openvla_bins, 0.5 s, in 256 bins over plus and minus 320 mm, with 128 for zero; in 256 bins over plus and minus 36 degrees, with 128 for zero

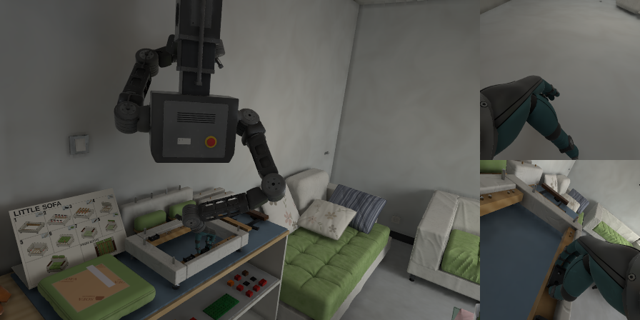R -162 396 1400, -10 96 25, 64 -13 76, 40, tips 15 18 124, 24 73 125, 6 73 125, -10 43 55. L -206 -522 1753, -74 34 58, -42 45 -79, 96, tips 15 12 123, 21 -106 124, 4 -106 125, -13 -107 122. Base. Camera 864, 9 -96 -25

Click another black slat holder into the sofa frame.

128 127 128 128 128 128 68 127 120 130 128 132 129 128 131 129 128 128 128 128 128 128 128 128 128 255 128 128 128 128 128 128 128 128 128 128 128 128 128 128 128
